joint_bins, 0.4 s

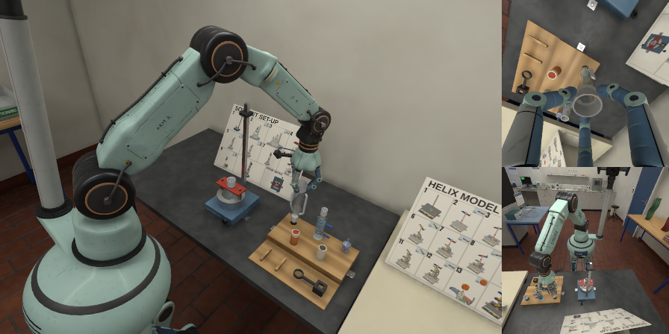R joints 21 35 89 4 49 -26, 506 -194 926, 0 0 -100, 100 6 0, 35, tips 0 -23 145, 23 14 146, -23 12 145. Torso joints 277. Base. Camera -209 -571 1551, 63 52 -58, 67 -74 5

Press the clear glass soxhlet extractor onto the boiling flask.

128 126 128 128 130 128 35 128 133 124 123 125 122 133 126 122 128 128 128 128
